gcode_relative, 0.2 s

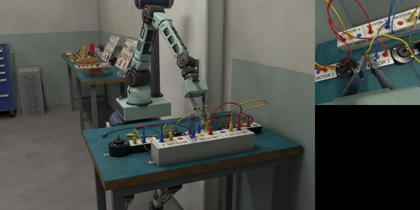R 620 117 901, 63 2 -78, 2 -100 -1, 11. Base. Camera 1827 -480 1333, -92 30 -26, 32 95 -2

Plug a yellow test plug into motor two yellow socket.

G91 G1 X0.1 Y0.2 Z-7.0 A0.0 B0.0 C0.0 S0.0
